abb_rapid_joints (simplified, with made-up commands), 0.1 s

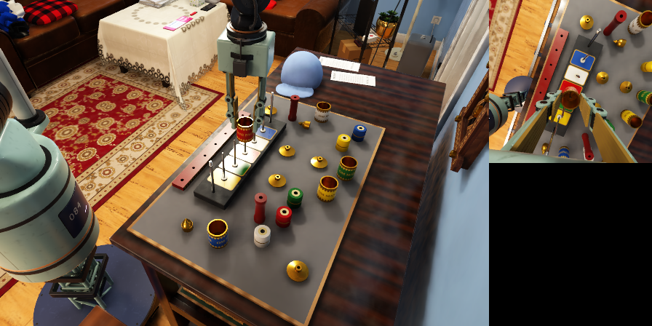R joints -14 25 121 0 34 119, 628 148 157, 0 0 -100, 97 -26 0, 46. Torso joints 186. Camera 622 -562 707, 0 70 -71, 100 0 0
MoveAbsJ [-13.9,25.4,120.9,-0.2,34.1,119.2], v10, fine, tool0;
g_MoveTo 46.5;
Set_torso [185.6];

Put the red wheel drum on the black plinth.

MoveAbsJ [-13.9,27.5,122.1,-0.2,30.5,119.2], v200, fine, tool0;
g_MoveTo 41.4;
